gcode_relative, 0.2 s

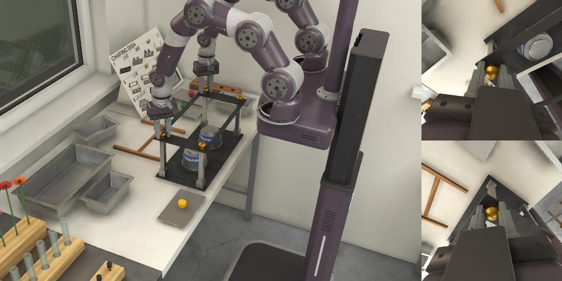R 459 -192 969, 0 0 -100, -70 -71 1, 27. L 458 182 969, 0 0 -100, -71 -71 0, 27. Base. Camera -204 1395 1861, 31 -77 -55, -92 -39 4

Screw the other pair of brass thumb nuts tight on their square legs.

T1 G91 G1 X0.0 Y0.0 Z0.0 A0.0 B0.0 C0.0 S19.1
T2 G91 G1 X0.0 Y0.0 Z0.0 A0.1 B0.1 C-1.8 S19.6
